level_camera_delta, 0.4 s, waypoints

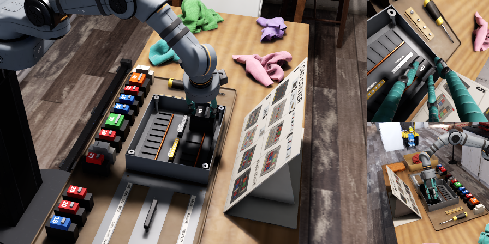R 90 907 1135, 11 88 46, 19 -47 86, 51. Base. Camera 1837, 2 65 76, 100 -3 0

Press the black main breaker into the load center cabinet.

R499500500500499500513
